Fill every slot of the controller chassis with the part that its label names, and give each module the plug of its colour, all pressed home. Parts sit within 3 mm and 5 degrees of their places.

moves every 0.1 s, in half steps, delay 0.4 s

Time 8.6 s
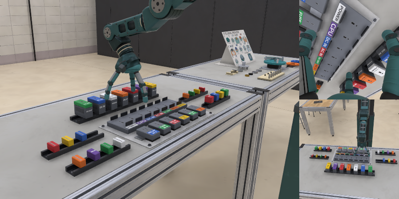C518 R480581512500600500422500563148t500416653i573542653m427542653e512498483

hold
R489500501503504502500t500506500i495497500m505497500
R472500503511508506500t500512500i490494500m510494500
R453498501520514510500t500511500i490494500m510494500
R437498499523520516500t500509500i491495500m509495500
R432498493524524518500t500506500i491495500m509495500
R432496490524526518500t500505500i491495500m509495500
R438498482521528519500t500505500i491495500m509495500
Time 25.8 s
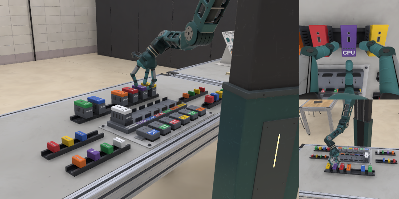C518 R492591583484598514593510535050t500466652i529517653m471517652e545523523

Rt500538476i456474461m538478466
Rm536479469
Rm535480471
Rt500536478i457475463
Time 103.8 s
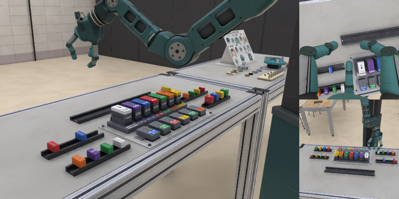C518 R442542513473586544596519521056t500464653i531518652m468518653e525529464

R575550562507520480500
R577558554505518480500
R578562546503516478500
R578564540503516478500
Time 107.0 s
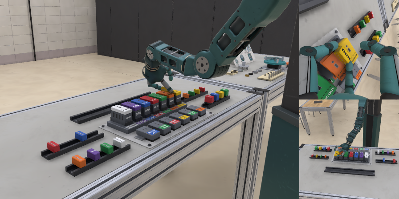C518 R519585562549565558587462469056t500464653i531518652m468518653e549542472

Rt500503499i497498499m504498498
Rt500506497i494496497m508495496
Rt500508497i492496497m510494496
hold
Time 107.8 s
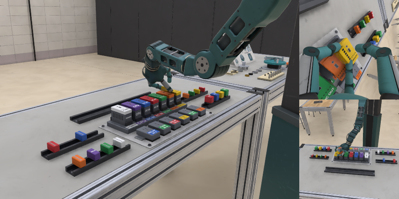C518 R519585562549565558587462469039t500470652i520511650m474515652e549542472

R500488500
R500476500
R500470500
R500470500
R500482500
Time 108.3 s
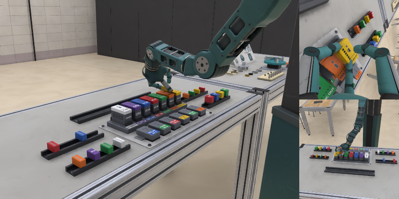C518 R519584562549565558587462469037t500470652i518510649m474515652e549542472

hold
R502500500
hold
R498496500
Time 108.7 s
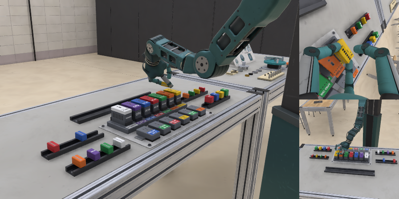C518 R519579562549565558587462469037t500470652i518510649m474515652e548542473

R486478505504500506500
R469454512507500512500
R453432518511500519500
R441418519511498523500
R437410515513498527500
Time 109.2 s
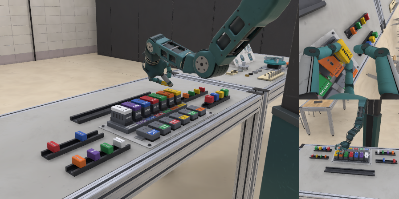C518 R518577562548566558588463469037t500470652i518510649m474515652e548541473

R435408509513496527500
R434410503511496527500
R432410497509496528500
R429418486504494530500
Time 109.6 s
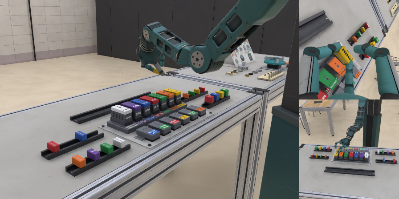C518 R507561566537567564592480467037t500470652i518510649m474515652e544537476

R423428474502492530500
R420444460497490530500
R417464448491488530500
R421496436485486525500
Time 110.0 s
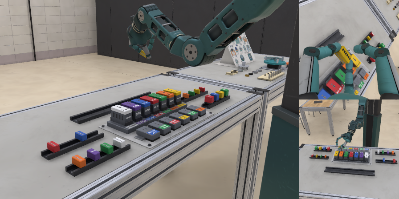C518 R492543565521569569595501470037t500470652i518510649m474515652e538532478

R427522430481488521500
R438546425477488513500
R448558425474490509500
R460568424474490505500
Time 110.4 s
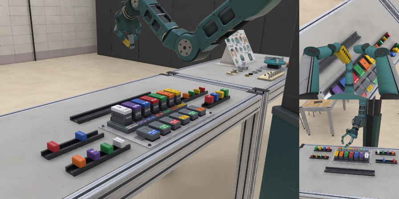C518 R477535557503574567595518476037t500470652i518510649m474515652e534529477

R466572424474490503500
R474576425474492501500
R480574425474494499500
R484576423472494497500
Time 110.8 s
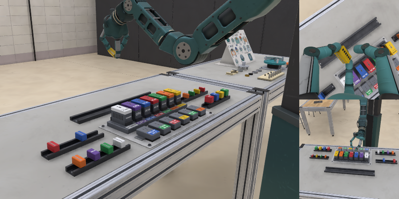C518 R464545541491584553595523480037t500470652i517510649m474515652e532531472

R488576419472494497500
R492574418472494497500
R494572416474496497500
R494566414472496497500
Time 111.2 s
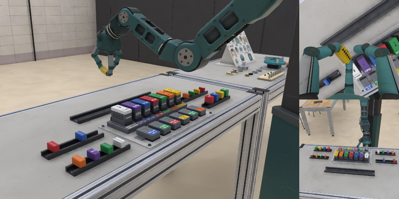C518 R458563523489594534597518481037t500470652i517510649m474515652e532536465

R496562412472496497500
R495552406472496497500
R491544403472496499500
R486526415474498501500
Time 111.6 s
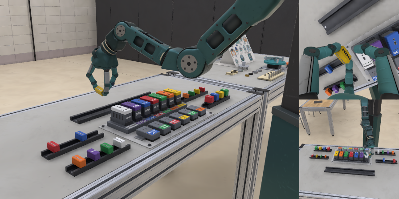C518 R456578504491599515598512482037t500470652i517510649m474515652e534539460

R485516433480498503500
R490520463488498503500
R497538486
R502546500
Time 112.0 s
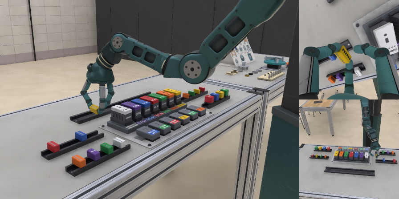C518 R455587487492600497598507482037t500470652i517510649m474515652e535542456

R502544502
R500528502
hold
R500500500
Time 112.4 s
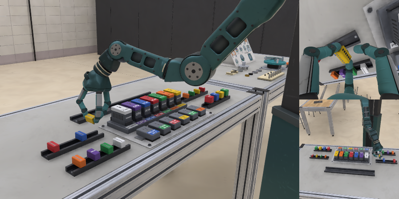C518 R453594480491599489598507483037t500470652i517510649m474515652e536543454

hold
R502502500
R500510500
R500522500
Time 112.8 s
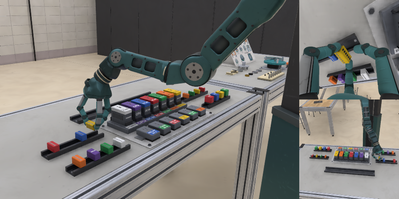C518 R453597480491599490598507483037t500470652i517510649m474515652e536543454

R500524500
R500522500
R500516500
R500510500t500506498m507495498
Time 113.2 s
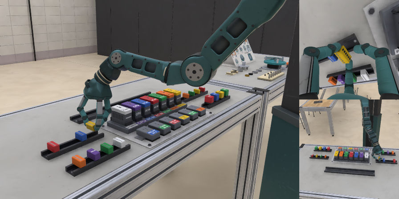C518 R454599480491599490598507482037t500470652i517510649m474515652e536543454

Rt500502499m502498499
Rt500499500m499500500
Rt500499500i501501500
Rt500498500i502501500m499501500
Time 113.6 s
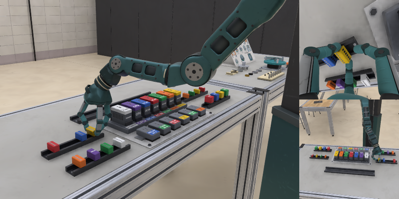C518 R453603480491599490598507483037t500470652i517510649m474515652e536543454

Rt500498500i503502500m498501500
Rt500494500i508504501m495503500
Rt500492500i513508502m492504500
Ri513507503m494503500
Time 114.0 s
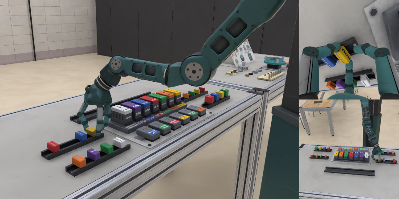C518 R453603480491599490598507483039t500468653i518510649m473516653e536543454

Ri509505502
Ri505503501
hold
hold
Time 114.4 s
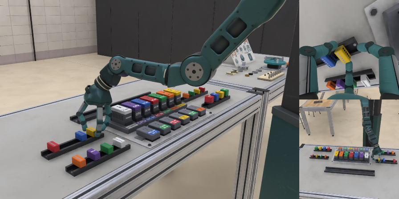C518 R453603480491599490598507483059t500460653i530517651m466520653e536543454

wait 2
R500498500
R500494500
R502486502
R504476502
R504468504
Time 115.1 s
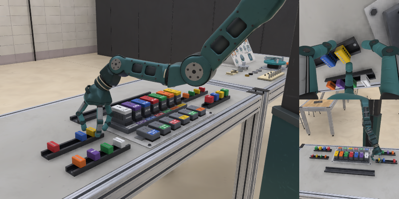C518 R453603480491599490598507483064t500459653i535520652m465520653e536543454

R504466504
R502478502
R500492500500500498500
hold
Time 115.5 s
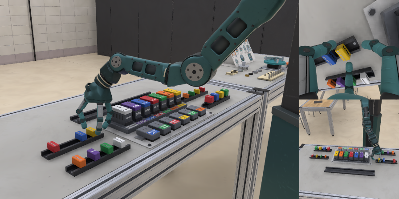C518 R454601480491599490598508483064t500459653i535520652m465520653e536543454

hold
R500500496504492500500t500503500i498499500m503498500
R502498492510482502500t500509500i493496500m508496500
R503498488514474503500t500512500i490494500m511494500
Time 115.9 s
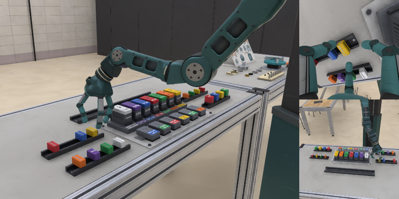C518 R454596480491599490598507483064t500459653i535520652m465520653e536543455

R503496484518468503500t500512500i490494500m511494500
R501496484520466503500t500502499i498499499m503498499
R499496484520466503500t500506498i494496498m507496497
R497494484518466505500t500503500i497498500m503498500
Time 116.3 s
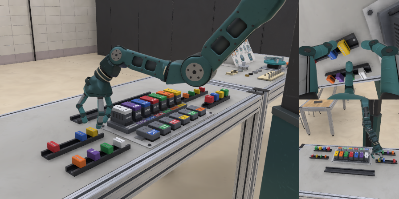C518 R454596480491599493599508491054t500465653i531518652m469518653e537544453

R497492484518466505500t500502500i498499500m503498500
R499494488516472505500t500504499i495497498m506497498
R499496490512478503500t500499501i501501501m499501501
R498496494506488502500t500502500i498499500m502499500
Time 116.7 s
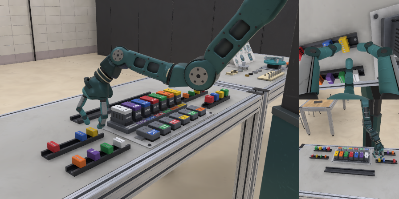C518 R454595477490599504599510513038t500473652i524514651m477513652e538545451

Rt500499501i502501502m497502502
R500500500500500500500i500500501
hold
R500504500
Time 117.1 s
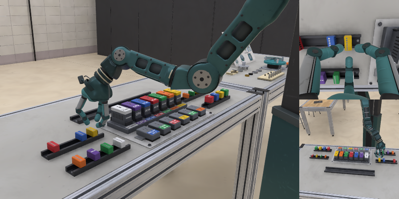C518 R454594474485598512593510534028t500477651i520512651m482511651e540547449

R500526500
R500548500t500503500i497499500m503498500
R502548500t500505500i496497500m505497500
R500532500t500505500i495497500
R500516500t500505500i495497500m505497500
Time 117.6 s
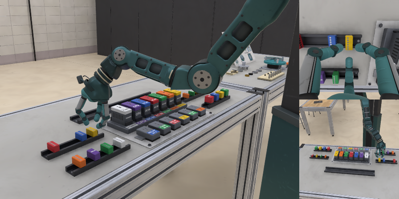C518 R453594474484598513593510536032t500476652i521512653m479512653e540547449

R500508500t500501500i499499500m501499500
Rt500515492i481489488m519489488
Rt500528483i465480472m533481473
Rt500533477i460477463m535480467
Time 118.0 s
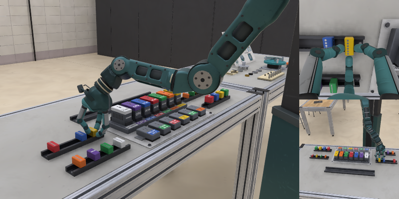C518 R454602474485598513593510536023t500480652i518510653m483510653e540547449

Rt500527482i466480472m527484477
Rt500525485i468481476m524486482
Rt500525485i468481475m524486481
R500496500t500526484i467480474m525486480
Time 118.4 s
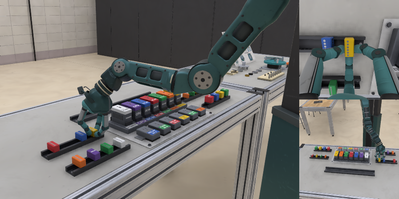C518 R454603474484598513593510536014t500483651i515509651m490505649e540547449

R502476500
R504452504
R515430519
R530418538i467480473
